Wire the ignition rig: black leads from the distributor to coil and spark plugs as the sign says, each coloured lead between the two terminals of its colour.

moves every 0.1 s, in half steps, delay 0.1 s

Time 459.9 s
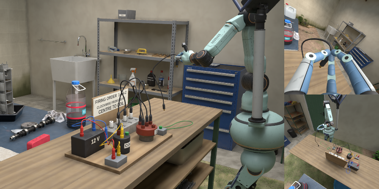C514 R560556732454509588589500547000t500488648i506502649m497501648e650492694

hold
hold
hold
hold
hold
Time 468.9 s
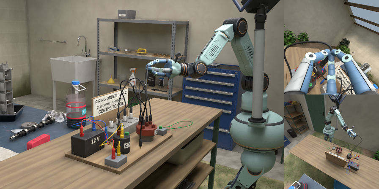C514 R511554601405494469469495595000t500488648i506502649m497501648e623507665

hold
hold
hold
hold
hold
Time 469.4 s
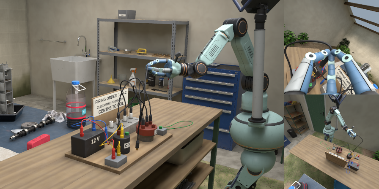C514 R511554601405494469469495595000t500488648i506502649m497501648e623507665

hold
hold
hold
hold
hold
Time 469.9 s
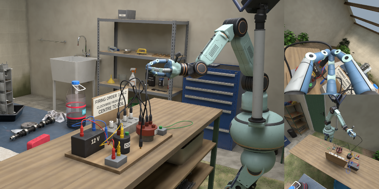C514 R511554601405494469469495595000t500488648i506502649m497501648e623507665

hold
hold
hold
hold
hold
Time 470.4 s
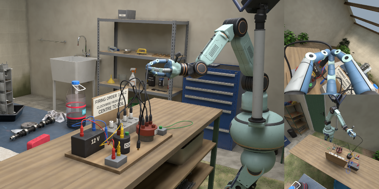C514 R511554601405494469469495595000t500488648i506502649m497501648e623507665

hold
hold
hold
hold
hold
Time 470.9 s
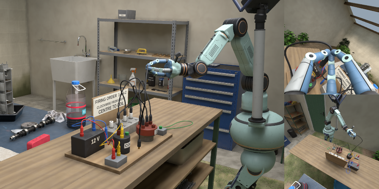C514 R511554601405494469469495595000t500488648i506502649m497501648e623507665

hold
hold
hold
hold
hold
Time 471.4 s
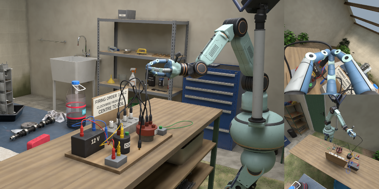C514 R511554601405494469469495595000t500488648i506502649m497501648e623507665

hold
hold
hold
hold
hold
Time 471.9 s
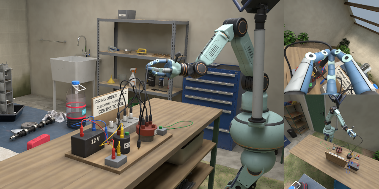C514 R511554601405494469469495595000t500488648i506502649m497501648e623507665

hold
hold
hold
hold
hold
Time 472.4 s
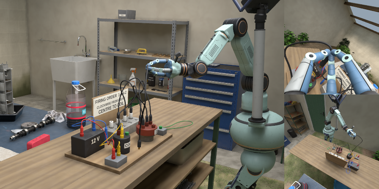C514 R511554601405494469469495595000t500488648i506502649m497501648e623507665

hold
hold
hold
hold
hold
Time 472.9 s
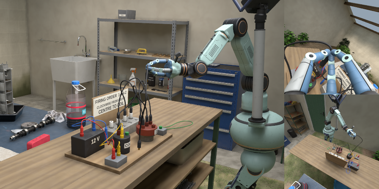C514 R511554601405494469469495595000t500488648i506502649m497501648e623507665

hold
hold
hold
hold
R491514505499510498500
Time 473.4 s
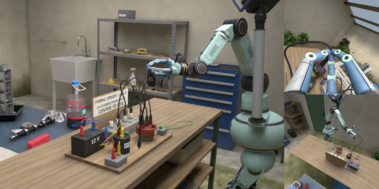C514 R511554601405494469469495595000t500488648i506502649m497501648e623507665

R485532510499520496500
R482548509499528496500
R485558512499532496500
R495568515497522499500
R504572522
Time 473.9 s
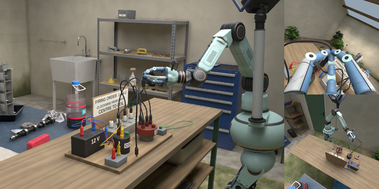C514 R507566604401497490490497599000t500488648i506502649m497501648e619513658

R510570532500502500500
R516564541
R520562546
R523560547
R523556549
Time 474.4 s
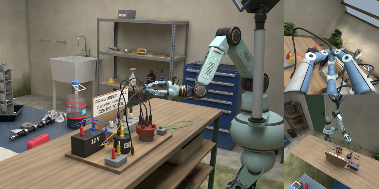C514 R511584614400497492492497600000t500488648i506502649m497501648e613518656

R524552551
R525552554
R527552554
R527550554
R527548554
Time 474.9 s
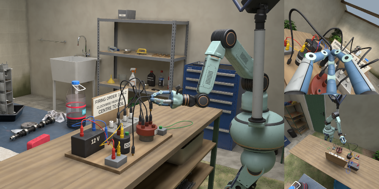C514 R518599629400497491491497600000t500488648i506502649m497501648e608522658

R522548545
R517546534
R511540522
R505530513
R502518506
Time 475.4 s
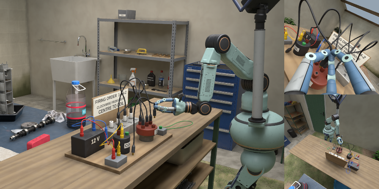C514 R523611638400497492492497600000t500488648i506502649m497501648e601529659

hold
hold
hold
hold
hold
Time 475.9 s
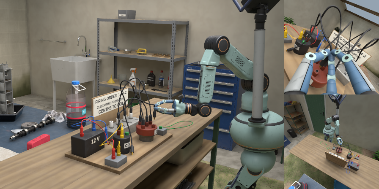C514 R523613639400497492492497600000t500488648i506502649m497501648e600531659

hold
R499512498503500501500
R501524497504500500500
R501524497
R502518499502500499500
hold
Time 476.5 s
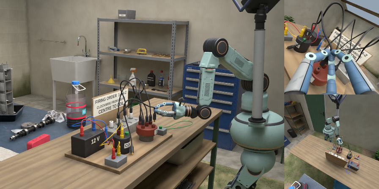C514 R523616638400497492492495600000t500488648i506502649m497501648e598534657

R500502500
hold
hold
R500502500
R498506501
R498510501501500502500
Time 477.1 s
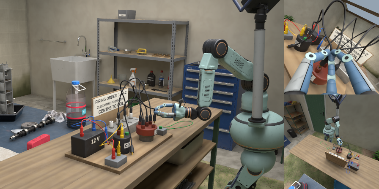C514 R523618638400497492492495600000t500488648i506502649m497501648e598535657

R498510501
R500510500
R500510500
R502512499
hold
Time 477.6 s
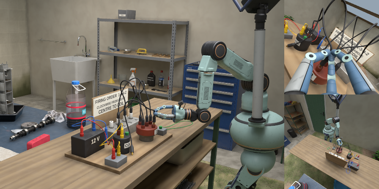C514 R523620638400496492492495600000t500488648i506502649m497501648e596538656

R498500501
R498500501
R500502500
hold
hold
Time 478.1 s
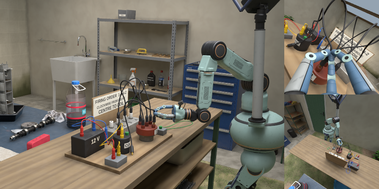C514 R523620638400496492492495600000t500488648i506502649m497501648e596537656

hold
R500496500
R500490500
R501484497t500536473i456476451m541477453
R500480496t500531479i461478461m537480463
